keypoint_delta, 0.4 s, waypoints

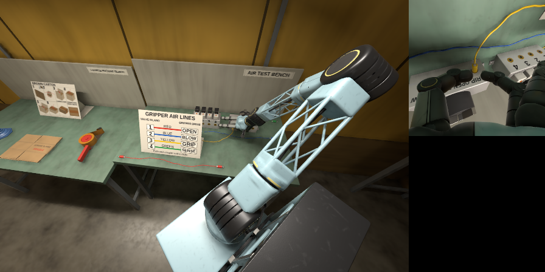R 228 799 778, -26 83 49, -92 -37 13, 15, tips 0 -20 158, 30 125 157, 0 18 160, -30 121 160. Base. Camera 1709, 0 75 66, 100 0 0

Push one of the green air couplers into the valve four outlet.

R529466495517514485488496506t500491500i500500499m500509500r500503497 B500500500
